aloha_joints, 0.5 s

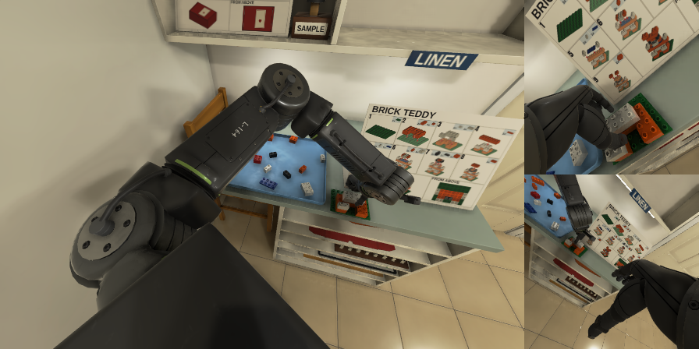R joints 5 98 29 142 101 -72 35, 351 -241 295, 0 0 -100, 92 39 0, 81, tips 13 -10 103, 18 89 104, 3 90 105, -11 90 102, -24 88 86. L joints 102 13 -122 95 64 -75 120, 555 47 67, 0 -1 -100, -87 -49 0, 28, tips 12 -11 104, 13 -67 106, 5 -37 59, -8 -34 52, -18 -33 47. Torso joints 632. Base. Head 43 49. Camera 110 52 540, 48 45 -75, 68 -73 0
[1.787, 0.231, -2.124, 1.663, 1.110, -1.301, 2.093, 0.35, 0.012, -0.011, 0.104, 0.013, -0.067, 0.106, 0.005, -0.037, 0.059, -0.008, -0.034, 0.052, -0.018, -0.033, 0.047, 0.080, 1.716, 0.501, 2.473, 1.760, -1.257, 0.615, 1.00, 0.013, -0.010, 0.103, 0.018, 0.089, 0.104, 0.003, 0.090, 0.105, -0.011, 0.090, 0.102, -0.024, 0.088, 0.086, 0.632, 0.000, 0.000, 0.000, 0.749, 0.849]

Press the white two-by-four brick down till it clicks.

[1.773, 0.211, -2.146, 1.701, 1.076, -1.294, 2.120, 0.34, 0.012, -0.012, 0.105, 0.013, -0.066, 0.106, 0.005, -0.037, 0.062, -0.008, -0.034, 0.056, -0.018, -0.032, 0.050, 0.078, 1.716, 0.499, 2.473, 1.757, -1.255, 0.615, 1.00, 0.013, -0.010, 0.103, 0.018, 0.089, 0.104, 0.003, 0.090, 0.105, -0.011, 0.090, 0.102, -0.024, 0.088, 0.086, 0.633, 0.000, 0.000, 0.000, 0.747, 0.849]
